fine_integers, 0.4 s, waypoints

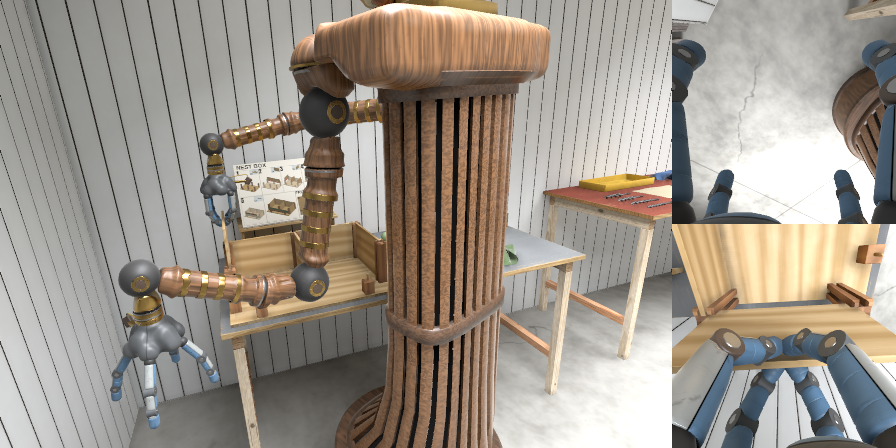R 619 351 309, -2 1 -100, -36 93 2, 8, tips 0 -13 176, 12 -3 176, -2 14 176, -13 4 177. L 160 721 78, 0 0 -100, 89 -45 0, 195, tips 0 110 179, 110 0 179, 0 -110 179, -110 0 179. Base. Camera -696 828 683, 76 -58 -30, -62 -78 -7
61926,35113,30905,5712,-30761,-256,803,0,-1336,17628,1158,-285,17592,-170,1427,17627,-1347,358,17653,16035,72110,7817,-26772,-16418,-1,19540,0,10968,17886,10980,-1,17880,0,-10981,17880,-10983,-1,17879,0,0,0

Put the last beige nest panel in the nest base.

61911,35173,29951,5713,-30770,-255,0,-700,1463,15432,-2140,1914,14793,1833,-2372,14331,2407,-1877,14272,16036,72113,7827,-26762,-16410,-17,19540,0,10968,17886,10980,-1,17880,0,-10981,17880,-10984,-2,17878,4,11,-1
